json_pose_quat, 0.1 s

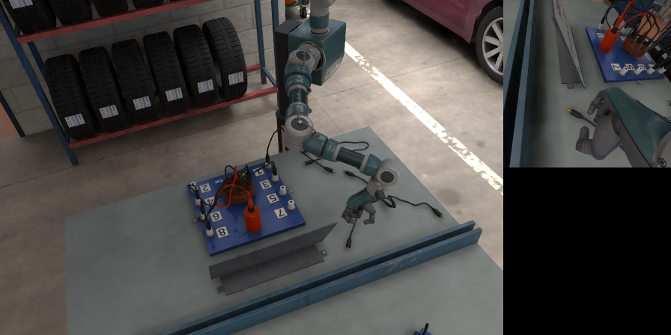R 505 -502 79, 26 -18 -95, -92 -34 -19, 14, tips 18 27 107, 18 67 108, 6 43 74, -10 41 66, -21 39 60. Base. Camera 869 -1442 1283, -48 55 -68, 80 59 -9
{"arm": {"position": [0.505, -0.502, 0.079], "rotation": [0.004, -0.801, 0.577, -0.159], "gripper": 0.014, "thumb": [0.018, 0.027, 0.107], "index": [0.018, 0.067, 0.108], "middle": [0.006, 0.043, 0.074], "ring": [-0.010, 0.041, 0.066], "little": [-0.021, 0.039, 0.060]}, "base": [0.000, 0.000, 0.000]}

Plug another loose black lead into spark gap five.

{"arm": {"position": [0.493, -0.521, 0.047], "rotation": [-0.078, -0.800, 0.575, -0.153], "thumb": [0.017, 0.027, 0.107], "index": [0.017, 0.067, 0.108], "little": [-0.022, 0.040, 0.059]}}
